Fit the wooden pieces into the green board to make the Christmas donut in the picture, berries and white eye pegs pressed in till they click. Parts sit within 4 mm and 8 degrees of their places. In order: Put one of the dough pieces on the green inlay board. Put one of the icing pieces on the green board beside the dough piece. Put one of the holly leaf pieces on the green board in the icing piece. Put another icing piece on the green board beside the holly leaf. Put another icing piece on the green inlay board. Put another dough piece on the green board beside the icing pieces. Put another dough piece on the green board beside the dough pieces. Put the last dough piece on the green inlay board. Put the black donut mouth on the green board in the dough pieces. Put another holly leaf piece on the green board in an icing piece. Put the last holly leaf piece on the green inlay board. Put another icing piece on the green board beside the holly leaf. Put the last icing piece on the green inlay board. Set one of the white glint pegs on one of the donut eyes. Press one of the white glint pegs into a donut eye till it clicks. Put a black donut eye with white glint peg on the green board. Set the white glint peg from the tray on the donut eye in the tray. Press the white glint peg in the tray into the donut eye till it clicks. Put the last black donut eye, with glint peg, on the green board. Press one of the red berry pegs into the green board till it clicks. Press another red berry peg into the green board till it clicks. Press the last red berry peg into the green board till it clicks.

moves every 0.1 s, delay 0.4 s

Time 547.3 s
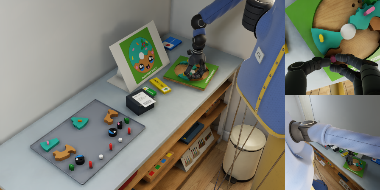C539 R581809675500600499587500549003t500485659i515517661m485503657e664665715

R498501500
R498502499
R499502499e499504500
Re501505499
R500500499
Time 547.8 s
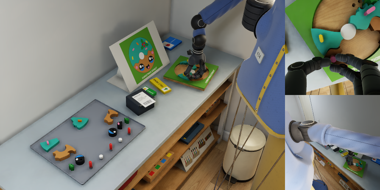C539 R581809676500600499587500549003t500485659i515517661m485503657e664665715

hold
hold
R500501498
R500503498
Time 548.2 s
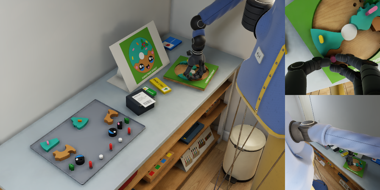C539 R581810676500600499587500549003t500485659i515517661m485503657e664666715

hold
hold
Rt500504498i500491496
Rt500502499i500497499
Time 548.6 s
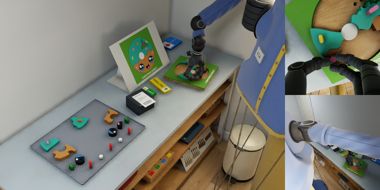C539 R581811675500600499587500549003t500485659i515517661m485503657e663667715

Rt500499500i500501500m500501500
Rt500498500i500502500m500502500
Rt500496500i500504500m500504500
Rt500495500i500505500m500505500
Rm500512502
Rt500499499i500500499m500511502
Ri500497499m500509502
Rt500501500
Rm500502501
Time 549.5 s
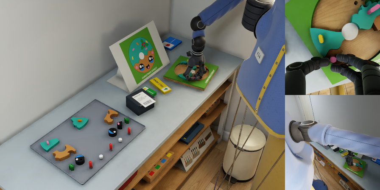C539 R581812676500600499587500549012t500480659i515521661m485507657e663667715

R500494499i500499500
R499488499
R497480497m500501500e504496499
R494475495e502495500
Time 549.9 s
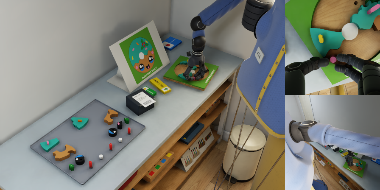C539 R581812675500600499587500549016t500480658i515519660m485517659e663667715

R486472489e489495503
R477471483500501499500t500496500i500504500m500504500e475497507
R473477482501511499500t500495500m500505500e469501509
R474486483501522499500i500504500e468503509
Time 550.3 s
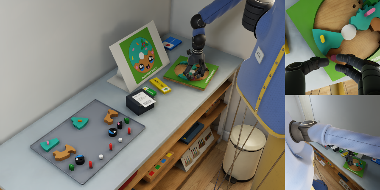C539 R580806675500600499587501549016t500480659i515519660m485518660e665665715

R476491483500530499500e466504507
R476492483500532499500e466504507
R475493482500533499500e463504506
R472494480500532499500e458504505
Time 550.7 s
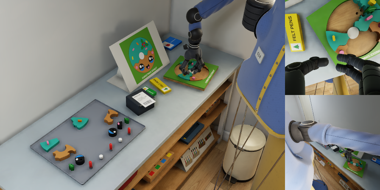C539 R571796669500600500592500540023t500476659i515522660m485522660e654664718

R470496479500532499500e454502504
R468497478500533500500e452502501
R466498477500533500500e452501501
R466498476500533499500e448500499
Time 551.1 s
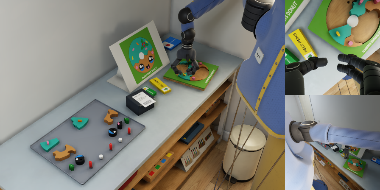C539 R560793662501600500600499494026t500475659i515523660m485523660e638666720

R465498475500533499500
R464498474500533500500
R465498475500532500500
R465498475499533500500
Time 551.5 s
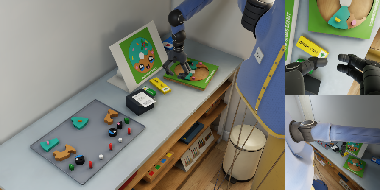C539 R546792653501600499586499449026t500475659i515523660m485523660e616666721

R466498475499533500500
R465499476500533500500
R465499475500532500500
R465498475500532501500e458495486
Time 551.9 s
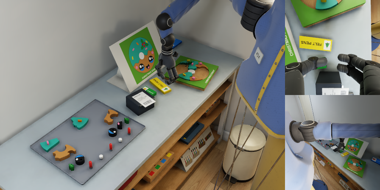C539 R531792643502600499553498415026t500475659i515523660m485523660e592664717

R465498475500532501500e460494485
R465498475499533500500e460494482
R466499475499533500500e461495481
R465498475500533501500
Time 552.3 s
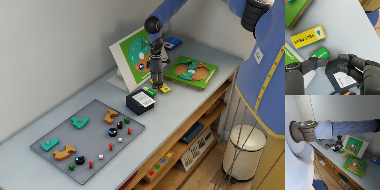C539 R515792633501600498508498400026t500475659i515523660m485523660e572662711

R465498475500533501500
R465498475500532501500
R466499476500532500500
R466498476499533501500e469499478
